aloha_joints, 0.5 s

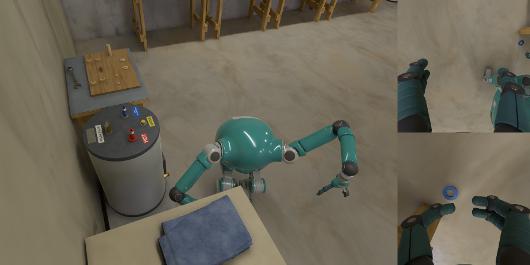R joints 80 63 -89 113 36 -60 -66, 373 -203 132, 1 0 -100, -91 42 -1, 27, tips 0 -23 129, 12 22 131, -12 22 130. L joints 90 142 -34 117 -50 88 -73, 424 427 672, 0 1 -100, 0 -100 -1, 126, tips 0 75 145, 12 -74 147, -12 -74 147. Torso joints 20. Base. Camera 1218 -380 2001, -69 4 -73, 2 100 3
[1.562, 2.484, -0.600, 2.034, -0.880, 1.532, -1.280, 1.00, 0.000, 0.075, 0.145, 0.012, -0.074, 0.147, -0.012, -0.074, 0.147, 1.395, 1.092, -1.549, 1.969, 0.634, -1.051, -1.160, 0.22, 0.000, -0.023, 0.129, 0.012, 0.022, 0.131, -0.012, 0.022, 0.130, 0.020, 0.000, 0.000, 0.000]

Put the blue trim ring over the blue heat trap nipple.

[1.562, 2.484, -0.600, 2.034, -0.880, 1.531, -1.280, 1.00, 0.000, 0.075, 0.145, 0.012, -0.074, 0.147, -0.012, -0.074, 0.147, 1.443, 1.061, -1.534, 1.891, 0.715, -1.036, -1.225, 0.22, 0.000, -0.023, 0.129, 0.012, 0.021, 0.131, -0.012, 0.021, 0.131, 0.020, 0.000, 0.000, 0.000]
